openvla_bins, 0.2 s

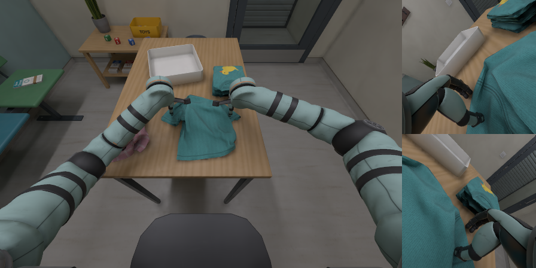R 124 -106 639, 0 54 84, 14 -84 53, 42, tips 13 12 104, 18 66 105, 3 67 105. L -127 -110 641, 0 54 84, 20 83 -52, 43, tips 13 -12 105, 18 -67 105, 4 -67 105. Base. Head 0 48. Camera 1318, 0 -54 -84

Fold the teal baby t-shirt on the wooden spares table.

128 130 129 128 128 128 135 128 128 128 128 128 128 128 128 128 128 129 130 128 128 128 136 128 128 128 128 128 128 128 128 128 128 128 128 128 128
